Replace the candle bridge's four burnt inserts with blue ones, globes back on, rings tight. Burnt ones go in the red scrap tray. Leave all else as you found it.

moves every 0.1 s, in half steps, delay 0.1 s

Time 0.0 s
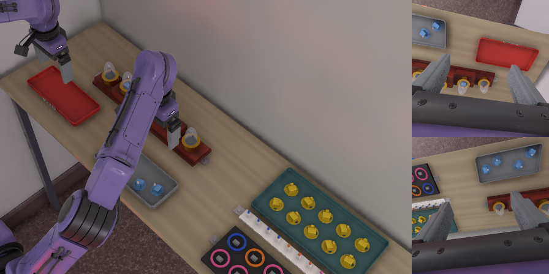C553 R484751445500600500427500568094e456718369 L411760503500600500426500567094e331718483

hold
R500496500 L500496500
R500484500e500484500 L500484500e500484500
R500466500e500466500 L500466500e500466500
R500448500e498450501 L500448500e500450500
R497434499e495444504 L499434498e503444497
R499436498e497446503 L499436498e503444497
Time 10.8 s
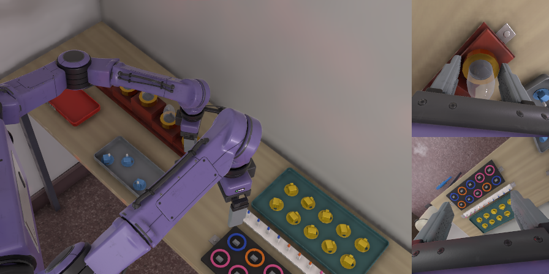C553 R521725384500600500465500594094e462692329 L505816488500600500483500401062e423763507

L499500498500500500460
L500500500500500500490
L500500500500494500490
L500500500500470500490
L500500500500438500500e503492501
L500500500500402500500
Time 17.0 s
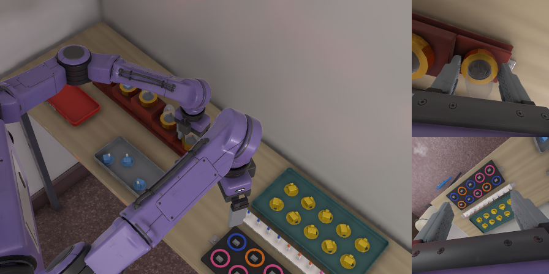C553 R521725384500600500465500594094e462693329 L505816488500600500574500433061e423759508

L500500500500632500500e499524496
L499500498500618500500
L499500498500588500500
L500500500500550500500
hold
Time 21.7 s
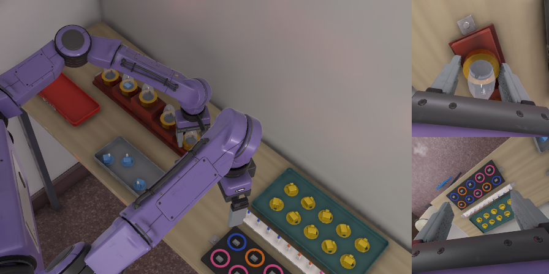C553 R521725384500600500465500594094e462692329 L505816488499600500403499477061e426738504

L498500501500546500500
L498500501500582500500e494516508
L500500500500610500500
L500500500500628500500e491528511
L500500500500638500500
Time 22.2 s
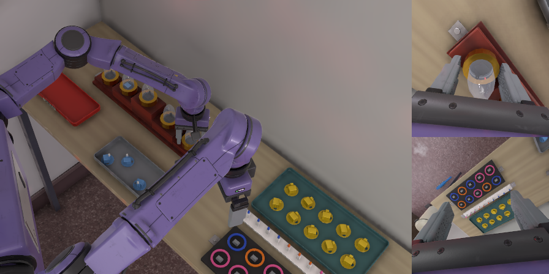C553 R521725384500600500465500594094e462692329 L504816488500600500401500516061e425740505

L500500500500640500500e492528509
L500500500500642500500
L500500500500640500500e492532509
L500500500500640500500
L498500501500640500500
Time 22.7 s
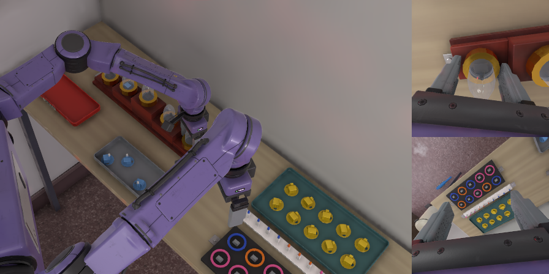C553 R521725384500600500465500594094e462693330 L505816488500600500462500592061e424745507

L498502501500640500500e497528505
L500500500502642499500
L500500500500642500500
L500500500500642500500e498522501
L500500500500640500500
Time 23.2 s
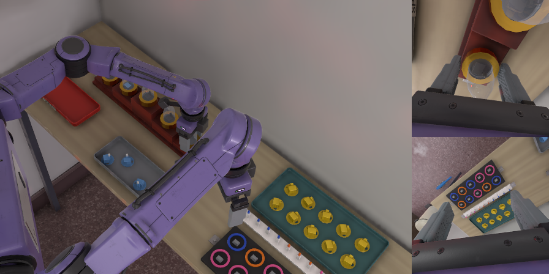C553 R521725384500600500465500594094e462692329 L504816488500600500560500580061e424751508

L500500500500640500500e498526501
L500500500502640499500
L500500500502640499500e496526501
L500500500500642500500
L500500500500642500500e497526499
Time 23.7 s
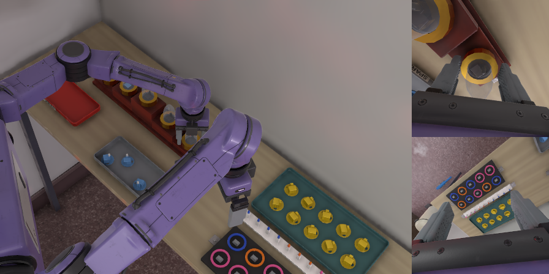C553 R521725384500600500465500594094e462693330 L505816488500600500599500489061e423755508

L500500500500642500500
L499500498500640500500e497528497
L499500498500640500500
L500500500500632500500
L500500500500616500500e499514498
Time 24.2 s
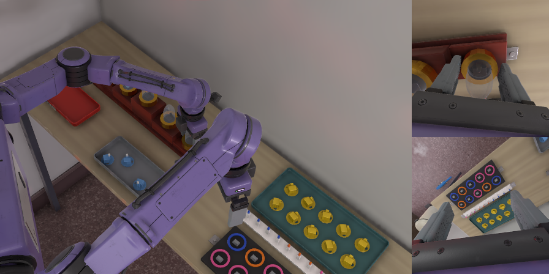C553 R521725384500600500465500594094e462692329 L504816487500600500541500409061e423761508

L500500500500586500500
L500500500500550500500
hold
hold
L500500500500500500460
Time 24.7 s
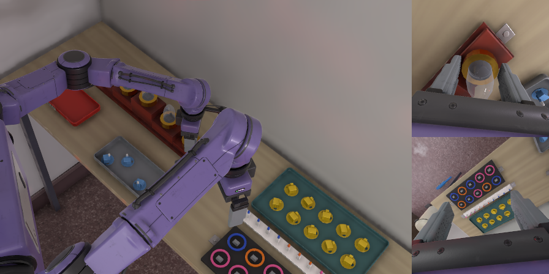C553 R521725384500600500465500594094e462693329 L505816488500600500484500401061e423763507

L500500500500500500460
L500500500500500500460
L500500500500500500490
L500498500500484500490
L500498500500456500490e498498501
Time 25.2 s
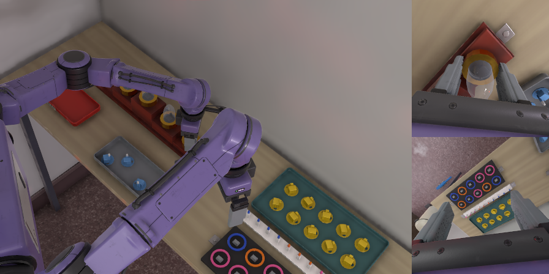C553 R521725384500600500465500594094e462693329 L505816488500600500483500401054e423763507

L500496500500422500500
L500496500500394500500
L500496500500376500500e499482503
L499494498500368500500
L499494498500364500500e503484501
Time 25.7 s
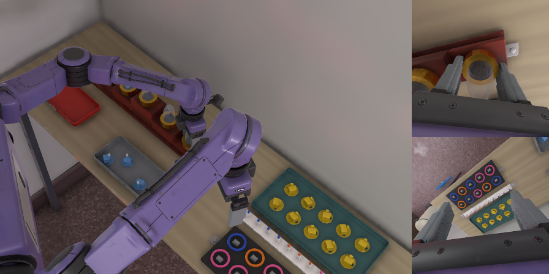C553 R521725385500600500465500594094e462692329 L505816488500600500547500412054e423760508

L499494498500364500500
L499494498500364500500
L501494497500364500500e501474502
Re500500500 L501494497500364500500
L501494497500364500500e502480499
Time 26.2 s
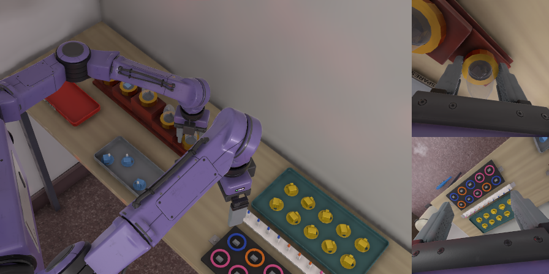C553 R521725385500600500465500594094e462693329 L504816488500600500600500492054e423756508

L501494497500364500500
L503494497500364500500e504478499
L503494497500364500500
L503494497500364500500e503478497
L503494497500364500500
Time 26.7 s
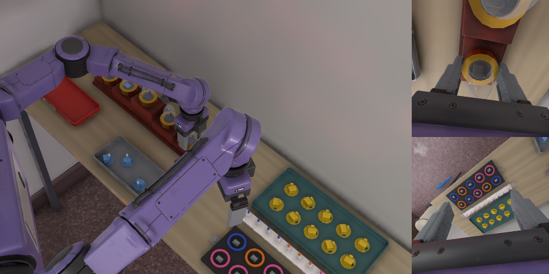C553 R521725385500600500465500594094e462693329 L504816488500600500561500579054e423751508

L504494499500364500500e501480497
L504494499500364500500
L506494498500364500500
L506494498500364500500e506472492
L504494501500364500500
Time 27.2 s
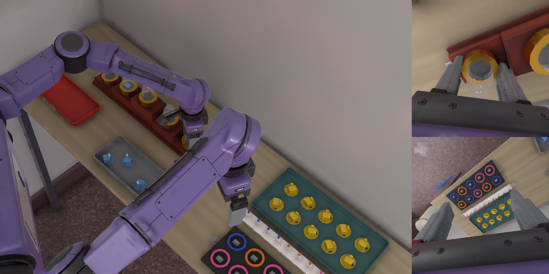C553 R521725385500600500465500594094e462692329 L504816488500600500466500594054e424746507

L504494501500364500500e504476492
L504494501500364500500
L504494501500362500500e503472491
L504494501500364500500
L503498501502372499500e503476491
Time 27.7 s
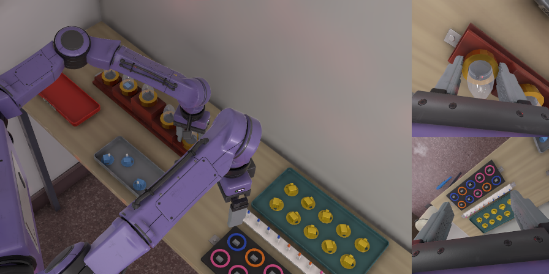C553 R521725384500600500465500594094e462693329 L504815487499600500402500522054e425740506

L502500499502388499500
L502500499501416497500
L500500500499452498500
hold
hold
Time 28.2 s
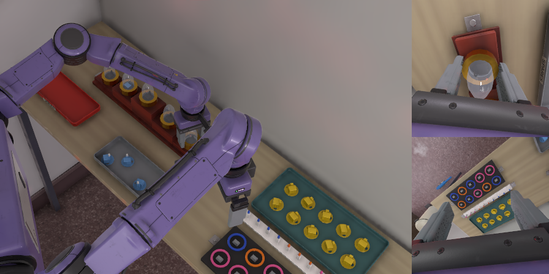C553 R521725384500600500465500594094e462693329 L504815487500600500409500458054e426735504

hold
L500502500500500500506
L500504500500500500510
L500504500500500500507
L500502500
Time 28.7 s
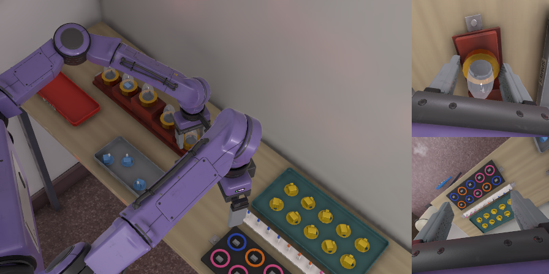C553 R521725384500600500465500594094e462693329 L504815487500600500410500457064e426735504

L498490501
L498478501
L498474501
L498478501
hold
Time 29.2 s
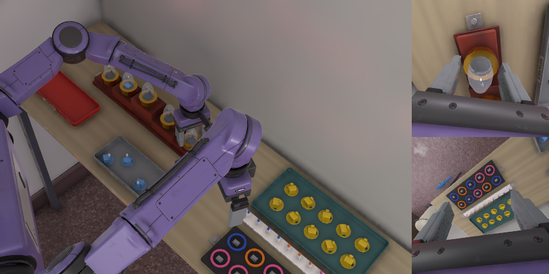C553 R521725384500600500465500594094e462693329 L504812488500600500410500457062e425734504

L500494500
hold
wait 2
L500500500500500500496
hold
hold
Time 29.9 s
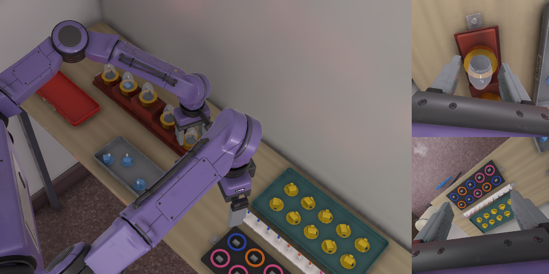C553 R521725384500600500465500594094e462693329 L504811488500600500410500457062e425733504

L500500500500500500496
hold
L497500499500500500496
Le497506505
L500500500500500500496
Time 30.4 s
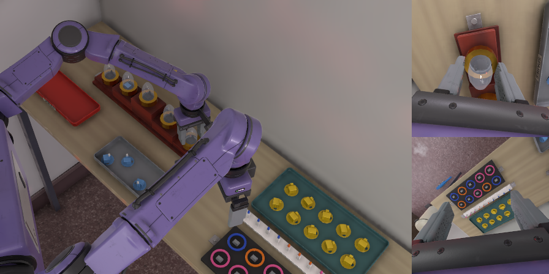C553 R521725384500600500465500594094e462693329 L504811488500600500410500457050e425733504

L500500500
L500500500500500500496
hold
L500498500500500500496
hold
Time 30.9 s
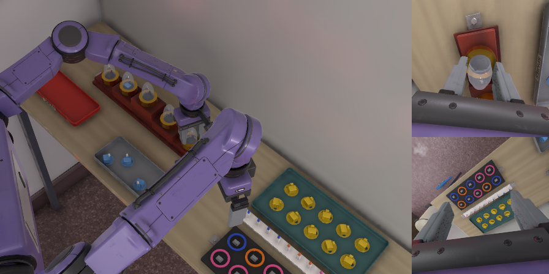C553 R521725384500600500465500594094e462692329 L504811488500600500410500457042e425734504

L500500500500500500496
hold
L500500500500500500496
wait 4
L500488500
L500472500
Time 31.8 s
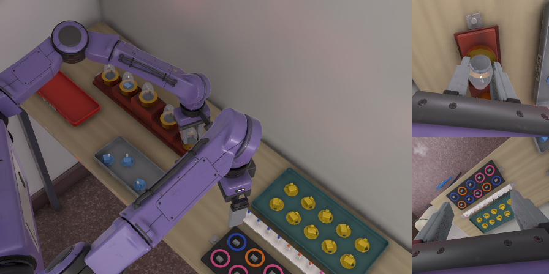C553 R521725384500600500465500594094e462692329 L504811488500600500410500457035e425734504

L500446500
L499424498500502500500e491468497
L502402489500508500500e493464492
L507394477501516502500e501464483
L517406456501522502500
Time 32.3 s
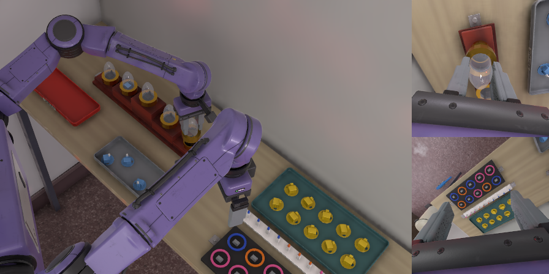C553 R521725384500600500465500594094e462692329 L504797487500600500409500459035e423729504

L525430437501526502500
L534470414500530500500
L540506400500532500500e550510447
L539544398500534500500e554530448
L538572405499534498500e552544453
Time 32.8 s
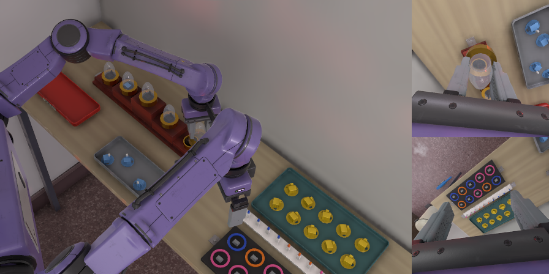C553 R521725384500600500465500594094e462692329 L511788471499600500402499479035e429725495

L530596420499534498500e545554459
L525608437499534498500e539560466
L517610456499530498500e533562474
L512604473499524498500e523556482
L506588487499514498500e514548491
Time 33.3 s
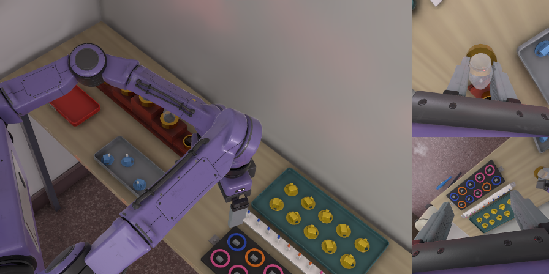C553 R521725384500600500465500594094e462692329 L516808456499600500400499503035e439736486

L501572496500508500500
L500550500
L498534501
L500518500
hold
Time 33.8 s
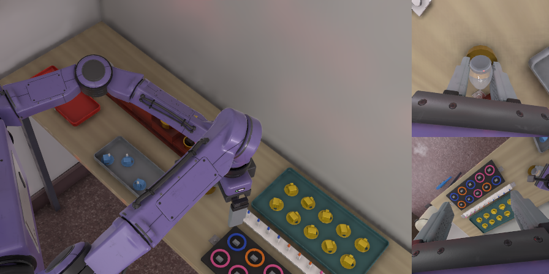C553 R521725384500600500465500594094e462692329 L517821455499600500400499508035e441744484

hold
L500504500500500500500
hold
hold
L500500500
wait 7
L500500500500500500510
hold
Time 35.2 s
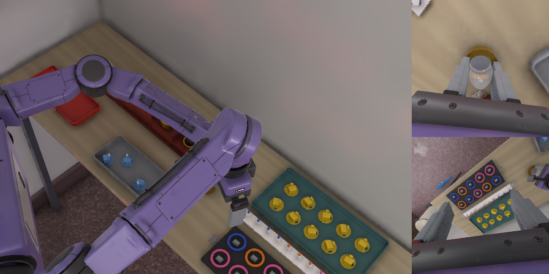C553 R521725384500600500465500594094e462692329 L517821455500600500400500508035e441744484

hold
hold
L500496500
L500480500
L498458501500502500500
L497428505500510500500
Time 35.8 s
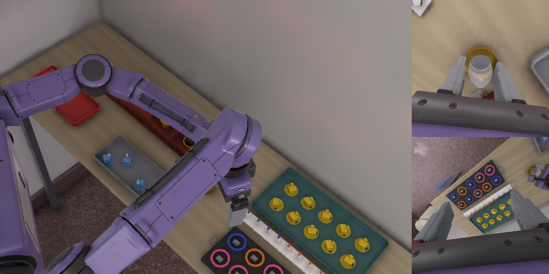C553 R521725384500600500465500594094e462692329 L517819455500600500400500508045e441743484

L494406513500520500500e484458516
L489390525500530500500e477454525
L482388542500538500492e470458536
L475398563500542500500e464460544
L468418580500542500500e455472555
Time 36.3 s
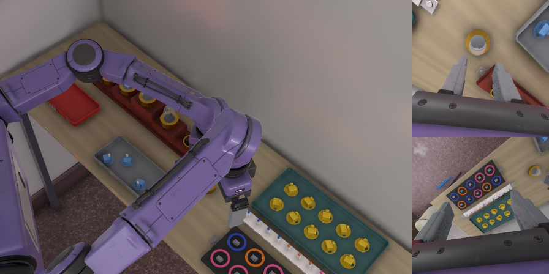C553 R521725384500600500465500594094e462693329 L515799460500600500403500526036e438734488

L463448597501542502495e449488562
L459482603501542502500e450504563
L460524600501540502500e452526563
L466558587500540500500
L474582566500536500500
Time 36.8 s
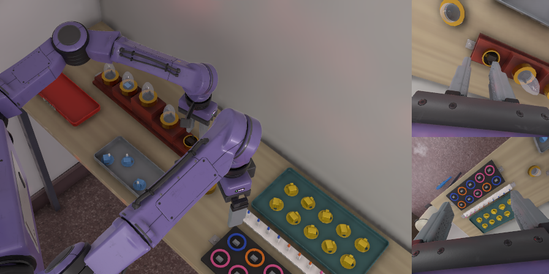C553 R521725384500600500465500594094e462693329 L507793480500600500416500554032e427732501

L483594544501530502500
L491590522501522502500
L495578510e502540506
L499560503500506500500
L498542501
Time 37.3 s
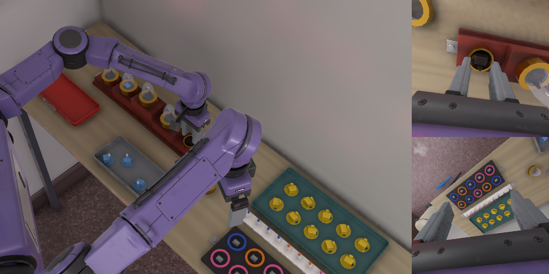C553 R521725384500600500465500594094e462692329 L504811488499600500427500569032e424741507

L500524500
hold
hold
L500500500502500499492
hold
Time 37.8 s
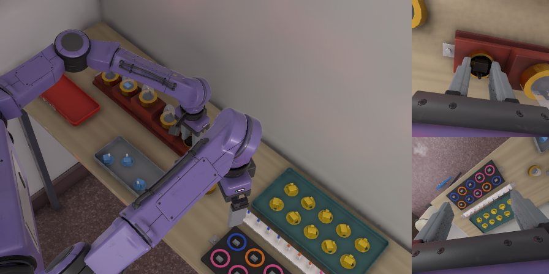C553 R521725384500600500465500594094e462693329 L504815488499600500428500569032e424744507

L500500500500500500492
hold
L500500500500500500492
hold
hold
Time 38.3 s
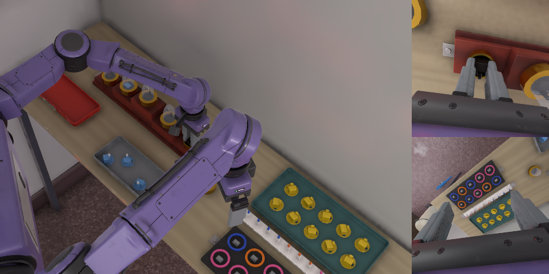C553 R521725384500600500465500594094e462693329 L504815488500600500428500569020e424744507

hold
L500476500
L498452501500502500500
L487418504499510498500e479468513
L470400510500520500500e463464523
L440396522500532500500
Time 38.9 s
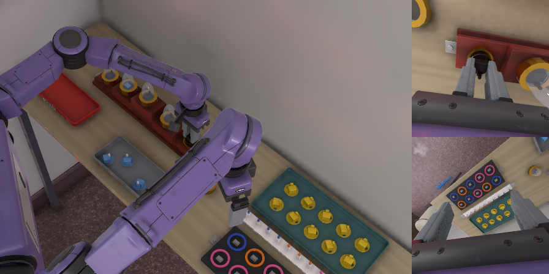C553 R522725384500600500465500594094e462693329 L504809488500600500429500570020e423741507

L414410533501542502500
L390436543499550503500
L377460548499554503500
L370482552499554503500e372518554
L367496551501554502500e372534545
